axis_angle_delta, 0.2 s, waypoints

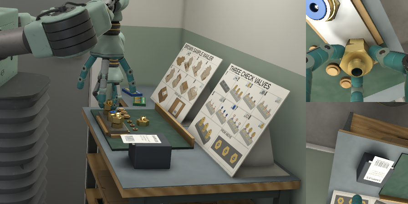R 403 -135 256, 0 0 -100, 0 100 0, 142, tips 0 -82 147, 71 41 147, -71 41 147. L 380 407 70, 0 0 -100, -98 -21 0, 36, tips 0 26 146, 23 -13 147, -22 -13 147. Base. Camera 502 -1451 572, 2 97 -25, 100 0 7

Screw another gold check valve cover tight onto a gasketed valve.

right position: 0.0 0.0 0.0; rotation: 0.69 -0.72 0.11 0.1
left position: 0.0 0.0 0.1; rotation: -0.01 0.01 1.00 6.7; gripper: 4.1; thumb: 0.0 0.3 0.0; index: 0.3 -0.2 0.0; middle: -0.3 -0.2 0.0
base: 0.0 0.0 0.0
